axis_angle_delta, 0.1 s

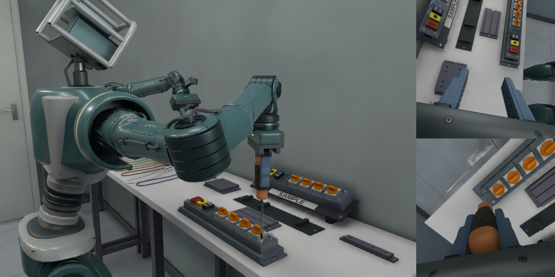R 321 -408 1052, 0 0 -100, 47 88 0, 29. L 457 105 1122, 0 -66 -75, -100 1 0, 50. Base. Camera -197 -939 1288, 56 81 -18, 82 -57 -1

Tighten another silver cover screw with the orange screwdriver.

right position: -0.1 -0.1 -0.8; rotation: 0.00 0.00 1.00 6.0; gripper: 0.0
left position: 0.0 0.0 0.0
base: 0.0 0.0 0.0
